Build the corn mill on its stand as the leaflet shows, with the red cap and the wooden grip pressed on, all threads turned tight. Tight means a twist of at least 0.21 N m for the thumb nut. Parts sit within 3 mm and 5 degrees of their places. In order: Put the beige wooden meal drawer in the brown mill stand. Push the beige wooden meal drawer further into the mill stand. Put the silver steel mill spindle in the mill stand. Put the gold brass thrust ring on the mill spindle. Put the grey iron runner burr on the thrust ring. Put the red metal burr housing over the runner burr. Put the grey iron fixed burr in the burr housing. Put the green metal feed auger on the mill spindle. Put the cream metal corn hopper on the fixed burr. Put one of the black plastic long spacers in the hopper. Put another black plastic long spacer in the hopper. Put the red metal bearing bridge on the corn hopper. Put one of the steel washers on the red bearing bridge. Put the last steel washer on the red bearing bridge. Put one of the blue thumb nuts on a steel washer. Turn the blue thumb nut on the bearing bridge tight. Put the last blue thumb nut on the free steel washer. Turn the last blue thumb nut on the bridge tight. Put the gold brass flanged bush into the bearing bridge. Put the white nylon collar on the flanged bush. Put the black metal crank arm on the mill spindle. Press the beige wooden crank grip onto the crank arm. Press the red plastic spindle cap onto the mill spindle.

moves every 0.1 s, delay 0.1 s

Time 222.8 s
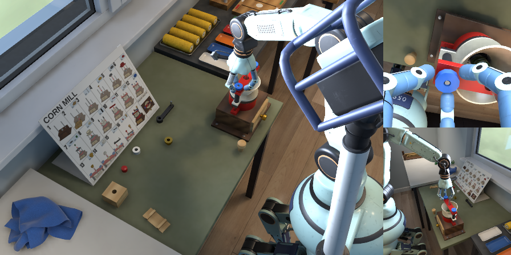C551 R542742489501600501562498578035t500474646i522512646m478513646e587641426

R500500500500442499500
R500500500499441499500
R500500500499442499500
R500500500499443499500
R500500500500442499500
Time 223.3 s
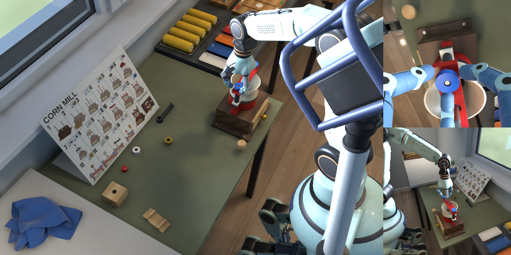C551 R542742489502600501457500590036t500474646i522512646m478513646e587641426

R500500500500442499500
R500500500500441498500
R500500500499441498500
R500500500499442499500
R500500500499442499500
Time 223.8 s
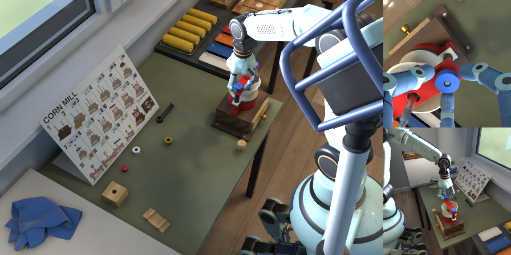C551 R542742489502600502400502502036t500474646i522512646m478513646e587641426

R500500500500441499500
R500500500500441499500
R500500500500442499500
R500500500499441499500
R500500500499443499500
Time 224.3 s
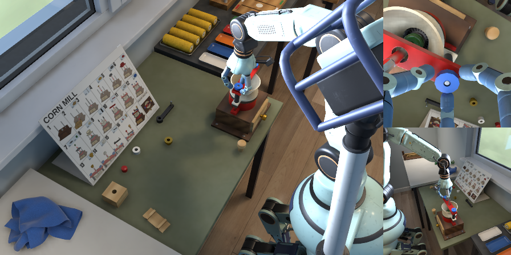C551 R542742489501600502455502411036t500474646i522512646m478513646e588640425

R500500500500441499500
R500500500500445499500
R500500500500465499500
hold
R500500500500498500500
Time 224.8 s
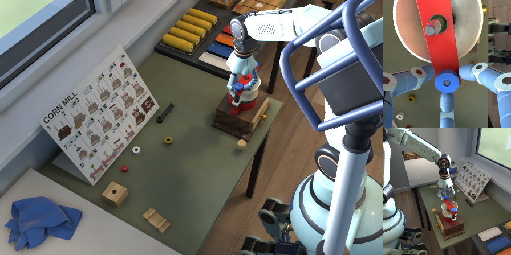C551 R542742489501600502538501407036t500474646i522512646m478513646e587640426

hold
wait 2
Rt500504499i496498499m504497499
Rt500502500i499500500m502499500
Rt500504498i495497498m505497498
Rt500503501i498499501m502499501
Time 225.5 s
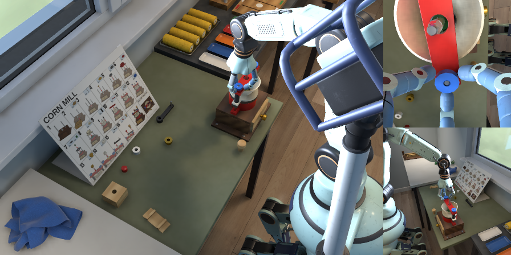C551 R542742489501600502538501408031t500476646i520512646m480512646e587640425

Rt500503501i493496501m503498501
Rt500499501i501501501m500500501
Rt500502498i497498498m505497497
Rt500505496i494496495m509495495
Rt500505497i494497496m507496496
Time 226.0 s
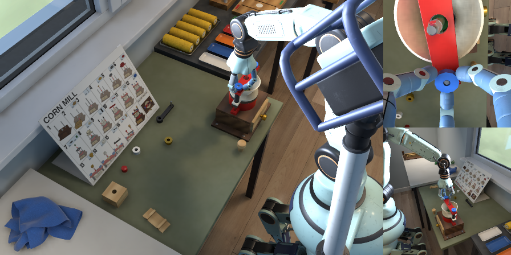C551 R542742489501600502538501408027t500478647i518510647m481511647e587640425

R500500500500504500500t500505498i493496496m508496496
R500499500500525501500i492496496m508495496
R500499500500547501500
R501499500501556501500t500506498m508495496
R501499500501559501500t500507497i490496495m510494495
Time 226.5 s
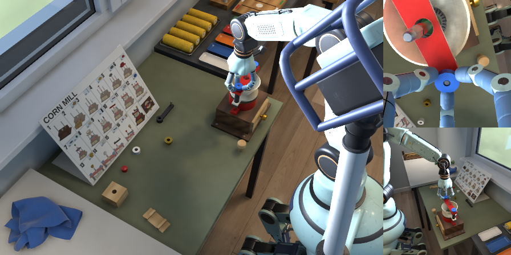C551 R542742489501600501503501400025t500479645i517509645m483510645e587640426

R500499500500558501500t500508497i488494495m512493494
R500499500500559501500t500509496i488494494m513492493
R501499500500559502500
R501499500500559502500
R500499499500559501500
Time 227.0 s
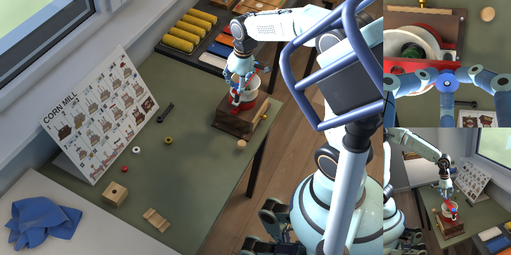C551 R542742489501600502411502454024t500480645i517509645m483510645e588640425

R500499499500559501500
R500499500501558501500
R500499500501559501500
R500499499500558502500
R500499499500559502500
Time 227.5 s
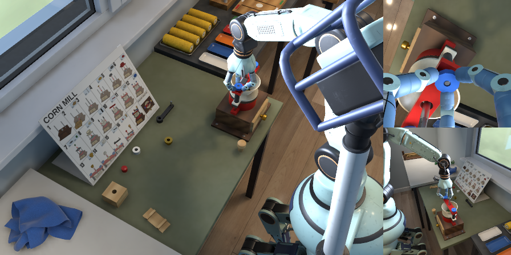C551 R542742489502600502419500559024t500480645i517509645m483510645e587641426

R500499500501558501500
R500499500501559501500
R500499500501559502500
R500499500501559502500
R500499500500559502500
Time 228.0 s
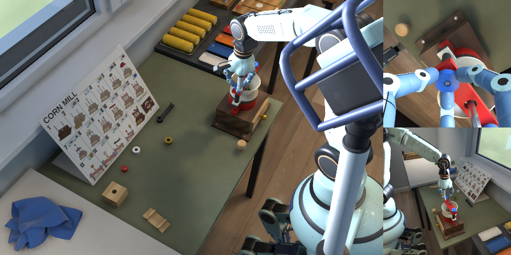C551 R542743489501600502506498600024t500480645i517509645m483510645e587640426

R500499500500559501500
R500499500500558501500
R500499500501559501500
R500499500501558501500t500508497i487495494
R500499500501559501500t500506498i490496496m509494496
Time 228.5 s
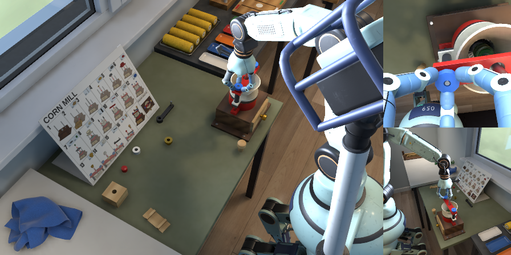C551 R542743489501600502596498527024t500480645i517509645m483510645e587641426

R500499500500559501500t500502500i496499499m503498499
R500499500500555501500t500499500i501500500m499501500
R500500500501533501500t500498500i502501500m498501500
R501500500501507500500
R501500500500477499500
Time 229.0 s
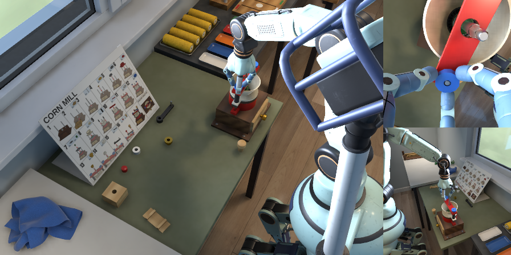C551 R542742489501600502578501437027t500478646i519509646m482511646e588640425

R500500500499454499500
R500500500499443499500
R500500500500441499500
R500500500500441499500
R500500500500442498500
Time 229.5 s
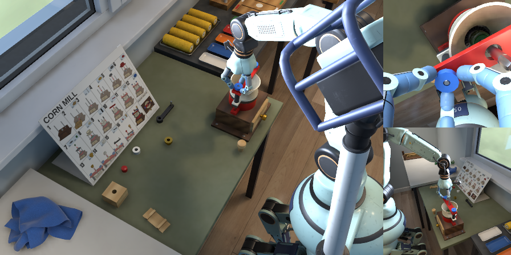C551 R542742489501600502599499512029t500477645i520510645m481511646e588640425

R500500500500441498500
R500500500499442499500m499501500
R500500500499441499500
R500500500500441499500t500499500i501501500m498501500
R500500500500441499500t500498501
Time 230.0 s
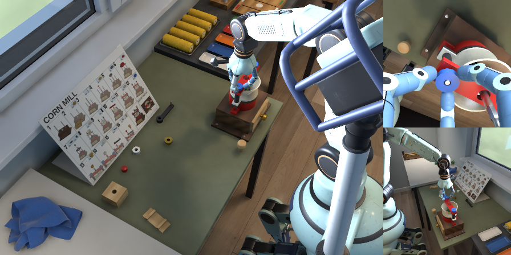C551 R542742489501600502534498594030t500477645i520511645m480512646e588640425

R500500500499441498500i502501501
R500500500499441498500i502501501m499501501
R500500500500441499500t500499500i502501501m499501501
R500500500500442499500t500499500i501501500m498501501
R500500500500442499500
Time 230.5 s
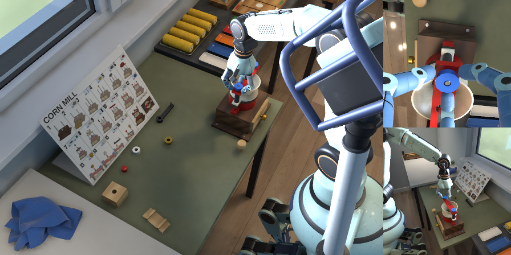C551 R542742489501600502430499571034t500475646i522512646m478513646e588640425

R500500500500442498500t500499500m499500500
R500500500500441498500
R500500500499441498500
R500500500499443499500
R500500500500442499500
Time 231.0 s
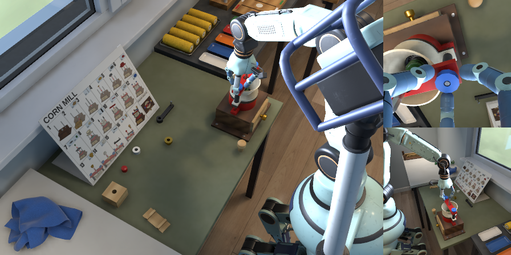C551 R542742489501600502405502468036t500474646i522513646m477513646e587640426

R500500500500441499500
R500500500500442499500
R500500500500443499500
R500500500500442498500
R500500500500445498500
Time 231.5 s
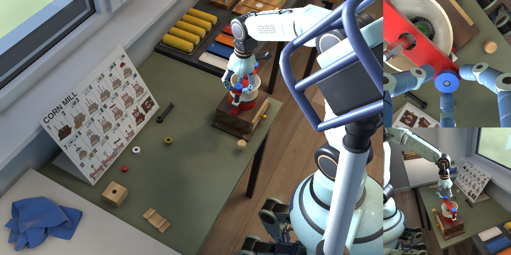C551 R542742489501600502486502401036t500474646i522513646m477513646e588640425

R500500500500466499500
R500500500500488500500
hold
hold
hold
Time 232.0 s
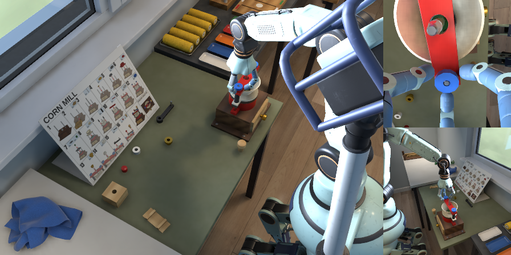C551 R542742489501600502539501408036t500474646i522513646m477513646e587640426

Rt500505499i493497498m507496498
Rt500502500i498499500m502499500
Rt500507497i491495496m510494496
Rt500513495i484491492m517490492
Rt500522490i474485484m527485483
R500500500500503500500t500520490m526485483
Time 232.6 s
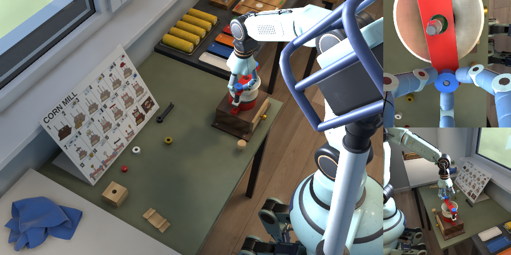C551 R542742489501600502538501408026t500479645i518510645m482511645e587640425

R500500500500520501500t500517492i479487487m522486486
R500500500500538501500
R500500500500546501500
R500500501500547501500t500517491i479488487
R500500501500547501500t500520489i475486484m524483483
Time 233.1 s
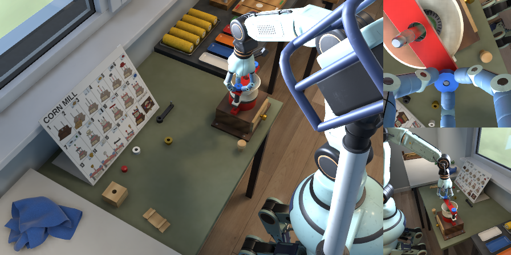C551 R542743488501600502491502400022t500480645i516509644m484511645e587640425

R500500500500548501500t500518490i477487485m522484484
R500500500501547501500t500521488i474485482m525482481
R501500500501546501500t500517491i479488487m520485486
R501499500500547501500t500517492
R501500500500548501500t500518491i477487486m522483485
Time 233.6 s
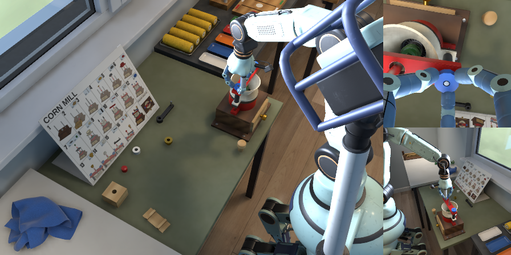C551 R542743489501600503423502437022t500481644i516509644m484511645e588640425

R501500500500548501500t500521489i474485482m525481481
R501500500500547501500t500523487i471483479m528480478
R501500500500546501500t500525485i470482477m530479475
R501500500501548501500
R501500500501547501500t500524486m529479476
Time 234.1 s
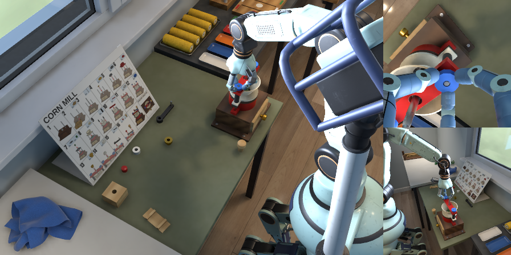C551 R542743489502600502402501521022t500481644i515510644m484511645e587641426

R501499500500547501500
R501499500500548501500
R501500499501547501500
R501500499501546501500
R500499499501547501500
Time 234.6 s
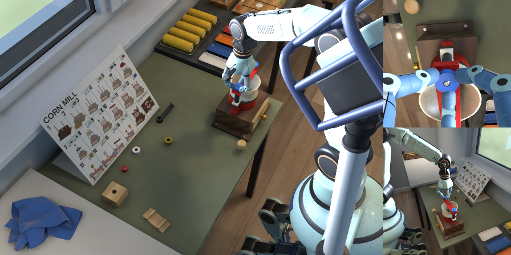C551 R542743489502600502464499593022t500481644i516509644m485511645e587641426

R500500499501548501500m527476476
R500500499501545502500
R499500500500488500500i466487477m525475477
Ri463489476m524478479
R498500500500489499500i464487475m526481479
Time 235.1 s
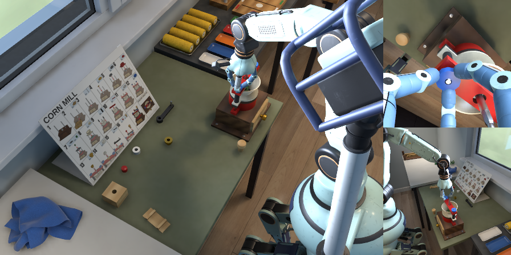C551 R543743488501600502529498596022t500481644i520506645m487510644e587641426

Ri467484475m529486479
hold
R500500500500503500500m530487478
R500500500500510500500
R500500500500516500500
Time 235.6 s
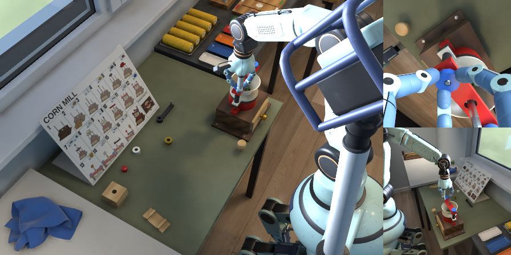C551 R543743489502600502507498600021t500481644i517509645m483505644e587641426

R499500500500519500500
R499500500500519501500
R499500501500519501500
R498500501501518500500i463488475m527483479
R498500501501514500500
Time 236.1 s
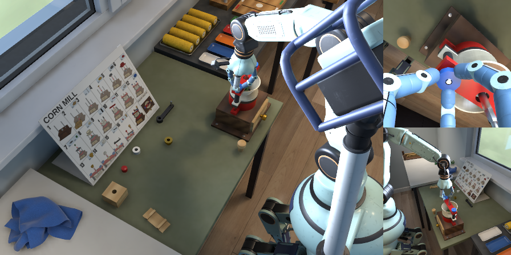C551 R543743488502600501539498592022t500481644i521505645m487510644e587641426

R498500502500510500500t501524486i461491474m524480479
R499500502500508500500
R500500501500507500500t501523487i462493475m526477478
R501500501500506501500
R501500501500508501500t501522487i462495476m526475477
